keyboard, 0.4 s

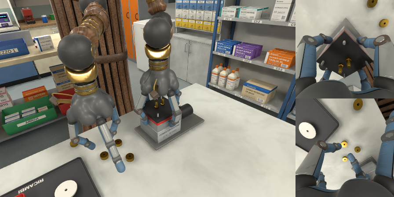R -172 398 409, 0 100 0, 81 0 59, 34, tips 0 -27 179, 144 0 159, 0 26 179, -141 0 162. L 23 389 523, 0 100 0, -81 0 -58, 104, tips 0 62 179, 63 0 179, 0 -62 179, -61 0 179. Camera 472, -3 52 85, 100 5 0

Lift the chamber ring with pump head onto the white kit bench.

R> ring 1 0 1 L> r14 x15 ring -1 0 0
